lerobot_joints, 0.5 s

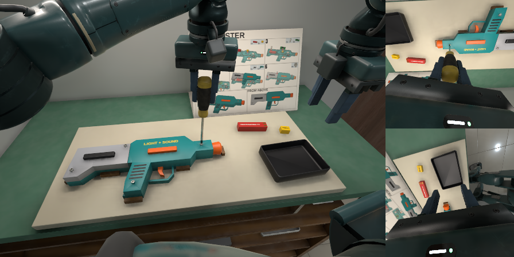R joints 109 87 -83 120 -76 112 -42, 316 -392 222, 0 -1 -100, -98 21 0, 52. L joints 104 -19 -81 52 98 -101 -134, 434 -166 228, 1 0 -100, 45 89 0, 29. Torso joints 346. Base. Head -19 43. Camera 108 -27 459, 69 -24 -68, -33 -95 0
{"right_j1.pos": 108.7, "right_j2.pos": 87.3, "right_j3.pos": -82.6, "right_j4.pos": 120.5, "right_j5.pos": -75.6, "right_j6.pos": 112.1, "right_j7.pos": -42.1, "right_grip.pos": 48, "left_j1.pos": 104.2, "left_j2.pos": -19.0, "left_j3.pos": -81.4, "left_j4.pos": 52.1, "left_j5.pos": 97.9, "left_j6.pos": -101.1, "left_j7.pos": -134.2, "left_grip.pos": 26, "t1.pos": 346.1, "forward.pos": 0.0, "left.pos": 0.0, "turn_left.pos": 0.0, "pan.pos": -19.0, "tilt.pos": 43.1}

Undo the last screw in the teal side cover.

{"right_j1.pos": 108.7, "right_j2.pos": 87.3, "right_j3.pos": -82.7, "right_j4.pos": 120.4, "right_j5.pos": -75.6, "right_j6.pos": 112.1, "right_j7.pos": -42.2, "right_grip.pos": 48, "left_j1.pos": 104.7, "left_j2.pos": -19.1, "left_j3.pos": -83.5, "left_j4.pos": 51.8, "left_j5.pos": 99.5, "left_j6.pos": -99.9, "left_j7.pos": -99.5, "left_grip.pos": 0, "t1.pos": 345.9, "forward.pos": -0.2, "left.pos": 0.1, "turn_left.pos": 0.0, "pan.pos": -19.0, "tilt.pos": 43.1}
